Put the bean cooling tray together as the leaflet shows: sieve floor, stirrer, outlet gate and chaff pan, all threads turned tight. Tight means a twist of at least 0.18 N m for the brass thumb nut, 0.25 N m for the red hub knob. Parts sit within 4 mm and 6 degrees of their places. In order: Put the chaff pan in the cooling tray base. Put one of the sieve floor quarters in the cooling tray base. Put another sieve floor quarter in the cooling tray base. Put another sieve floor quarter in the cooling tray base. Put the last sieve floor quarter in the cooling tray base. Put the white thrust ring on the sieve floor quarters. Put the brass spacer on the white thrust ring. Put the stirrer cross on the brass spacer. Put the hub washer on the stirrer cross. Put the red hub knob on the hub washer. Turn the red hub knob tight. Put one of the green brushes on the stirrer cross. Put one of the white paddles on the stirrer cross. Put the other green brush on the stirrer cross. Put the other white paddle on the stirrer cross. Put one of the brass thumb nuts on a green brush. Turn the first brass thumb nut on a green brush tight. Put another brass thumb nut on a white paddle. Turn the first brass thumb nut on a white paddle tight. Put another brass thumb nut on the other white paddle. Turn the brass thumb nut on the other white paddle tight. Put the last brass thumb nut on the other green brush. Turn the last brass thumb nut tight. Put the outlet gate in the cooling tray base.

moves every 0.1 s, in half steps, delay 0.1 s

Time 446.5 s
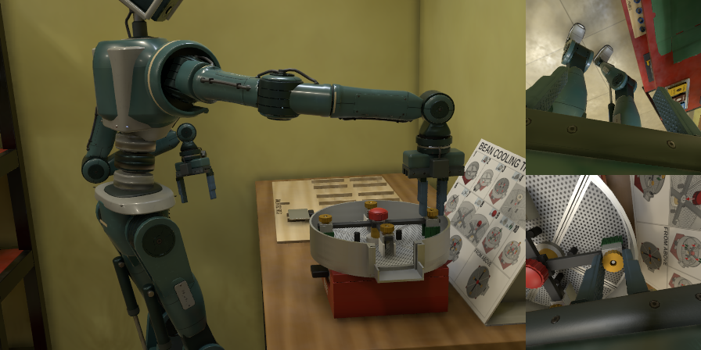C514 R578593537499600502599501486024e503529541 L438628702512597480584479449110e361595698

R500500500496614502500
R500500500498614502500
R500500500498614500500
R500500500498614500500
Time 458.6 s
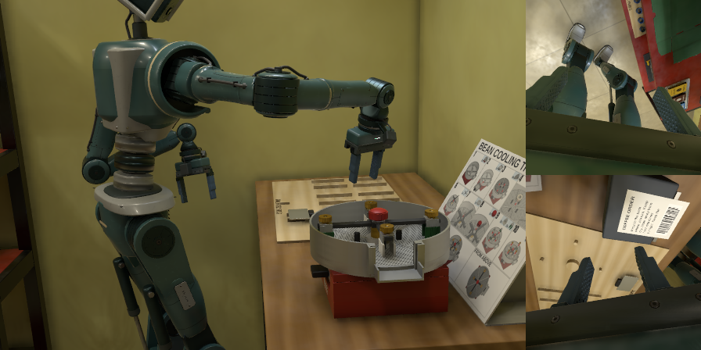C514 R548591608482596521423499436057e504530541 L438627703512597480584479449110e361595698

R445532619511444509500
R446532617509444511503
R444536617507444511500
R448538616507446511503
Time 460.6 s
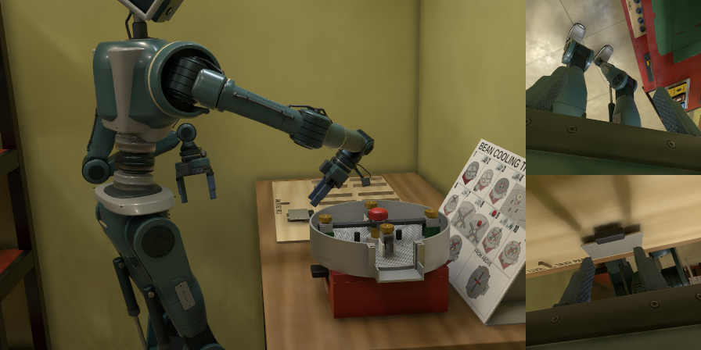C514 R524622660431572500501500400051e520557602 L438628703512597480584479449110e361595698

R500538500
R500534500500500500476
R500522500
R500508500
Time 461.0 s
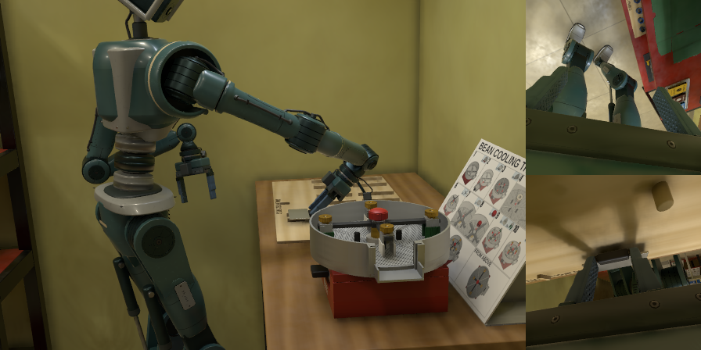C514 R524628660429571500501501400040e519560607 L438627703512597480584479449110e361595698

hold
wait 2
R502482500500500496500
R503458494499502492500
R510432477500510482500
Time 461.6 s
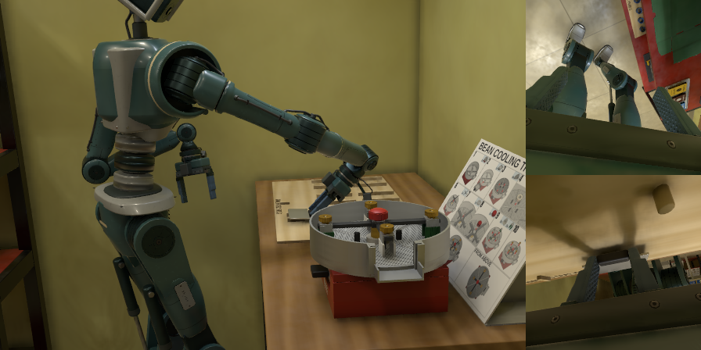C514 R525626660430572499501500400039e520558603 L438628703512597480584479449110e361595698

R513420454499516474500
R519414432498524468500
R521416415496530466500
R524418405494534466500
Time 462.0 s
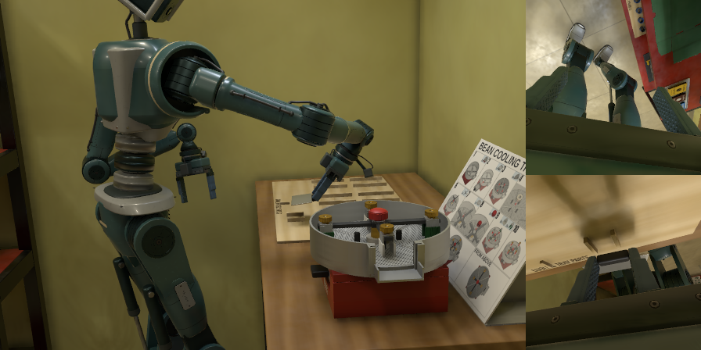C514 R528607646450586508485500401039e521547576 L438628703512597480584479449110e361595698

R523420399492536467500
R523424397488536467500
R525422395486536467500
R525422395485536470500
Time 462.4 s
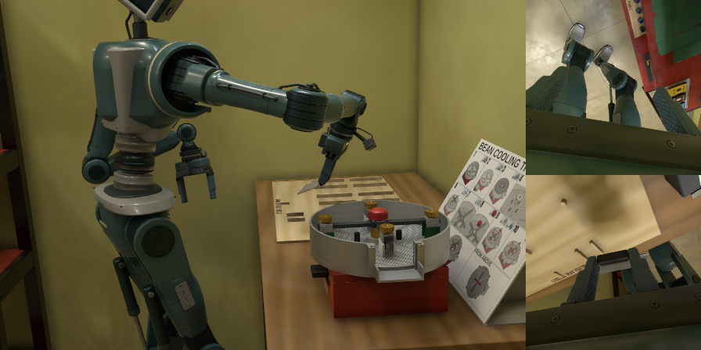C514 R533593627473596512462500407039e512534551 L438628702512597480584479449110e361595698

R525422395483536472500
R524426389481536472500
R523430385479536472500
R525438381475538473500
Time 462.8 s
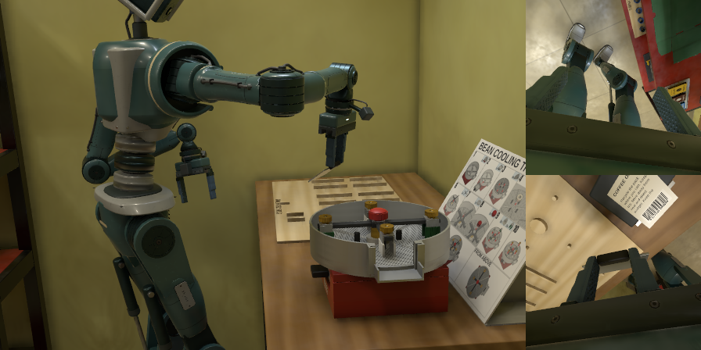C514 R538575601499600501436501423039e499525537 L438628703512597480584479449110e361595698

R524446375473538475500
R524456369471538475500
R523464365469538477500e448488469
R521474365468536479500
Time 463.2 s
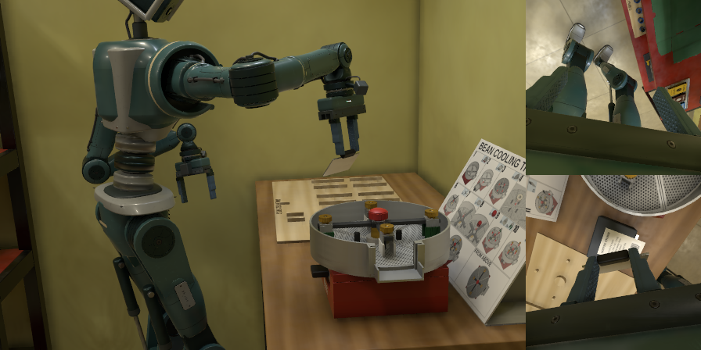C514 R543567578514597482420501441039e486520529 L438628703512597480584479449110e361595698

R521484363468536483500
R519490359466536486500
R519494359466536488500
R517496361464536488500
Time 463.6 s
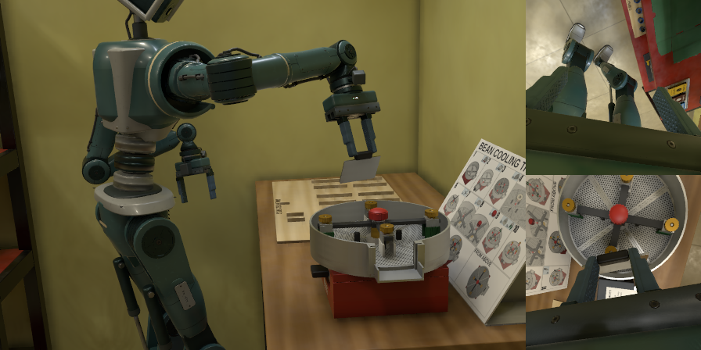C514 R547563549517588456407500464039e478517525 L438627703512597480584479449110e361595698

R517496363465536492500
R516506373467532494500e508502503
R514518388469528495500
R509532417476520499500
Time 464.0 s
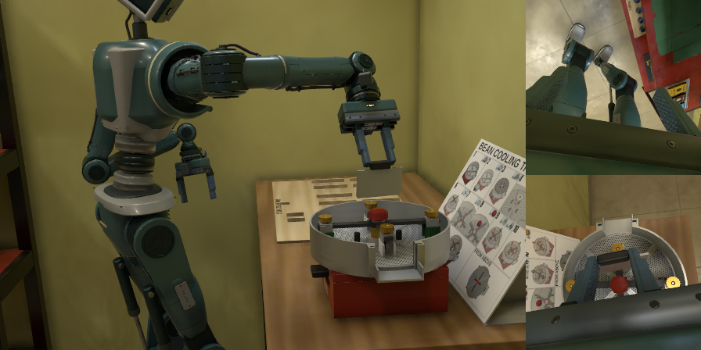C514 R550564521508574434401500488039e478516525 L438628703512597480584479449110e361595698

R505542453486512500500
R504534481
R502516496498500500500
hold
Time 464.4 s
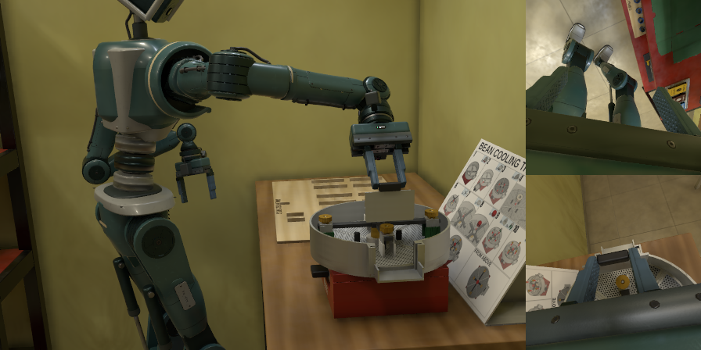C514 R551570512503568427400501496039e481517526 L438628702512597480584479449110e361595698

hold
R500502482
R502502460
R500504448
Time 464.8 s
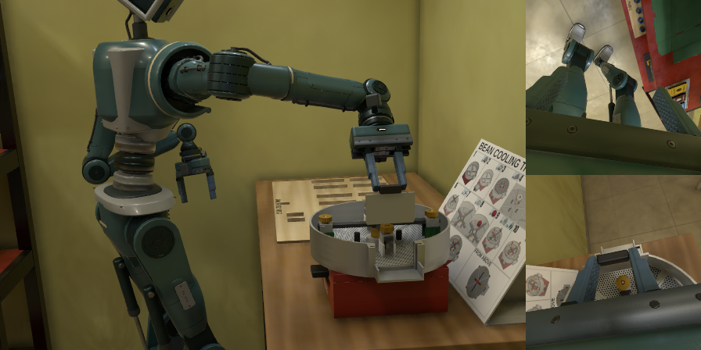C514 R551571509503568427400500496039e480516526 L438628703512597480584479449110e361595698

R501508452498502500500
R500516468
R500520486
R500514496
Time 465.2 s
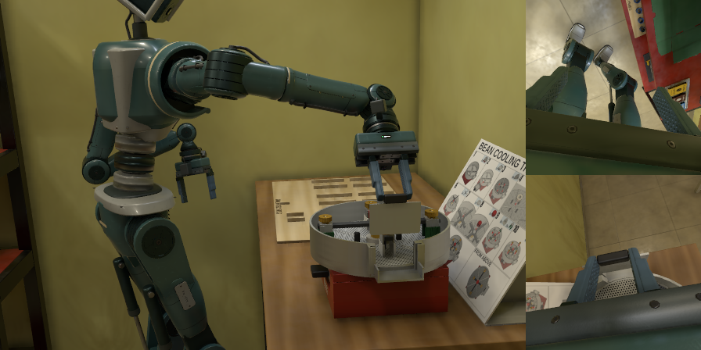C514 R552574501502567426400500497039e480516526 L438628703512597480584479449110e361595698

hold
hold
R500500502
R502502502502498500500
R502506500
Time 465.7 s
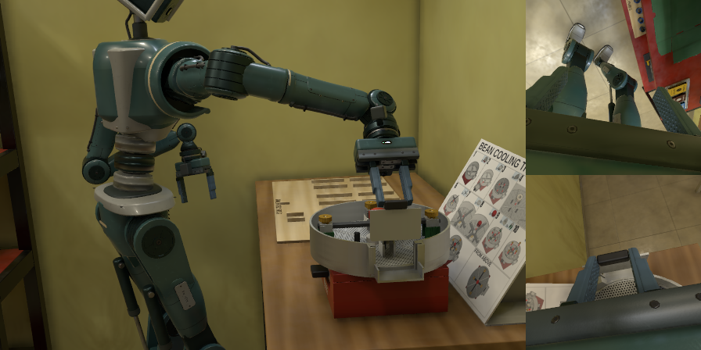C514 R552575501503568427400500496039e480516526 L438628703512597480584479449110e361595698

R502508500
R500510500
R500512500
R500512500
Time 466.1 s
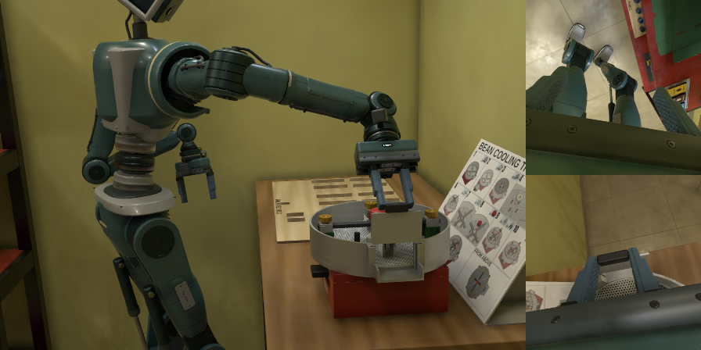C514 R552577500503568427400500496039e480516526 L438628703512597480584479449110e361595698

R500510502
R500510502
R500510500
R500510500
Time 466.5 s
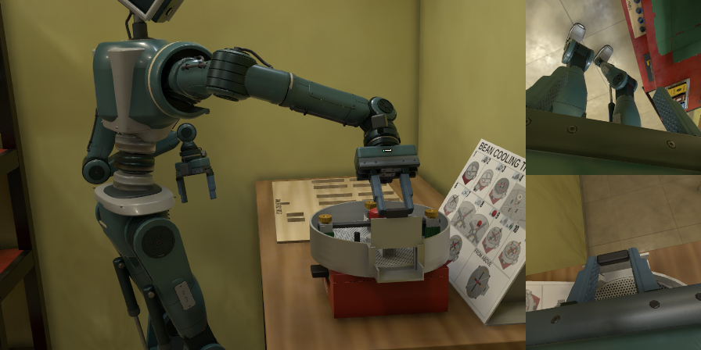C514 R552579501503568427400500496039e481517526 L438628703512597480584479449110e361595698

R500510500
R498512500
R498512500
R500510500
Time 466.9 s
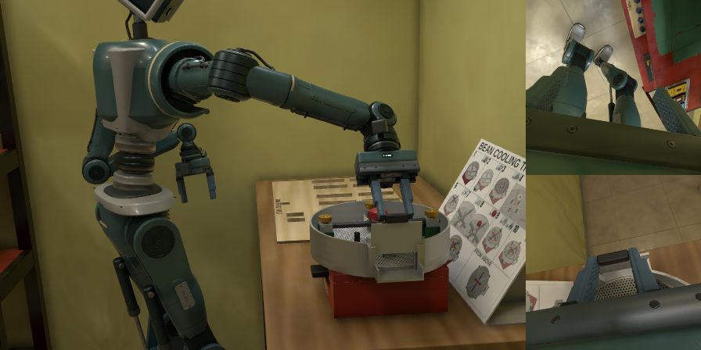C514 R552582500503568427400500496039e482517527 L438628703512597480584479449110e361595698

R500510500
R500510500
R500510500
R500510500
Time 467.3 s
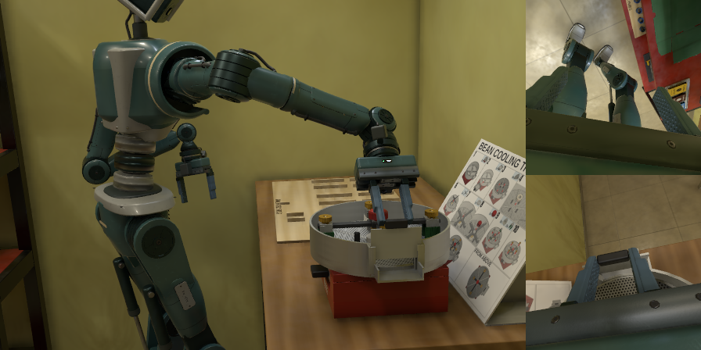C514 R552584500503568427400500496039e482517527 L438628703512597480584479449110e361595698

R500510502
R500510502
R500510500
R500512500
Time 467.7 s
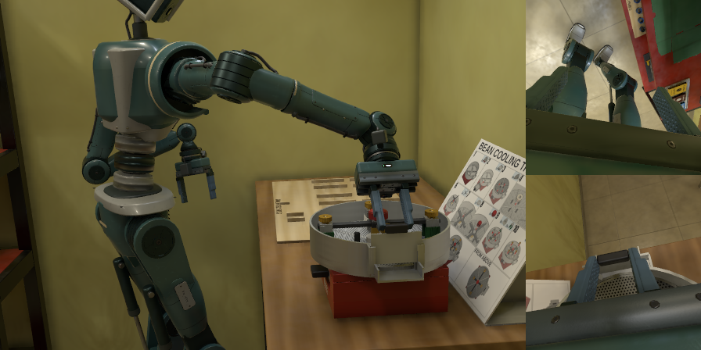C514 R552587501503568427400500496039e483518527 L438628703512597480584479449110e361595698

R500512500
R500510500
R500510500
R500510500
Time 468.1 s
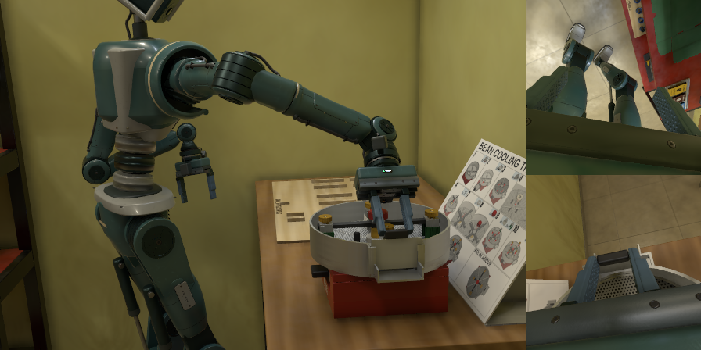C514 R552589500503568427400500496039e484518528 L438628703512597480584479449110e361595698

R500510500
R500510500
hold
R500500500
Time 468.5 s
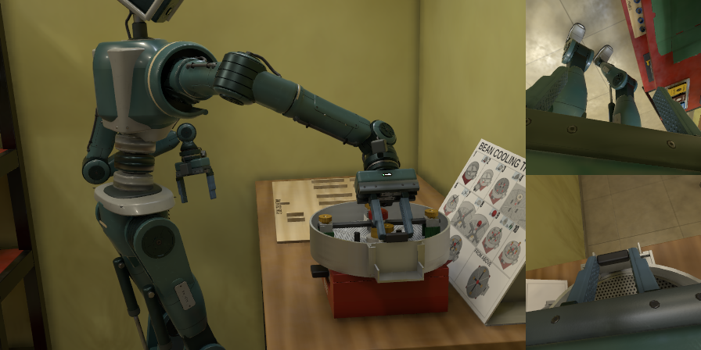C514 R552590500503568426400500496039e485519528 L438628703513597480584479449110e361595698

hold
hold
hold
hold
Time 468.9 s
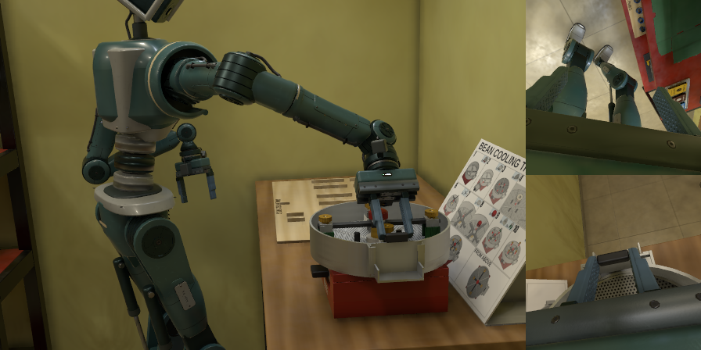C514 R552590500503568427400500496039e484519528 L438628703512597480584479449110e361595698

hold
R500500500500500500512
hold
hold
hold
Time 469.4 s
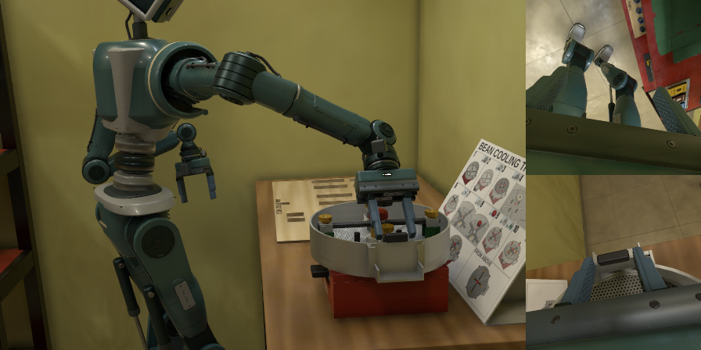C514 R552590500503568427400500496051e484518528 L438628703512597480584479449110e361595698

hold
hold
hold
hold
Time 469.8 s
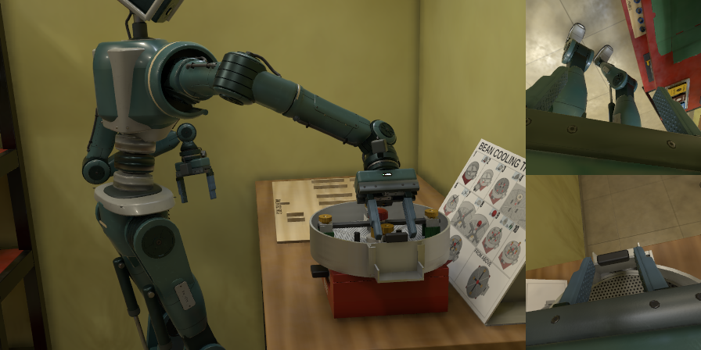C514 R552590500503568427400500496051e484518528 L438628703512597480584479449110e361595698

R498480500506494501500
R494460499514486502503
R468450485535472506500
R439454473551458510505
